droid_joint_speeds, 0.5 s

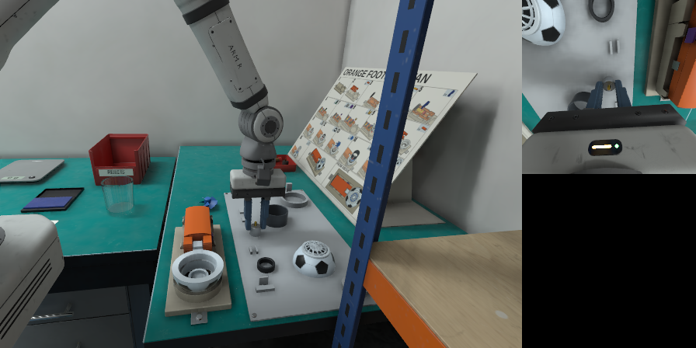R joints 72 38 111 0 30 -72, 211 -476 28, 0 0 -100, 0 100 0, 23. Torso joints 496. Base. Camera -334 -360 359, 91 -20 -36, -20 -98 5

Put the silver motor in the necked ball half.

[0.01, -0.12, 0.01, 0.00, 0.11, -0.01, 1.00, 0.000, 0.000, 0.000, 0.000]
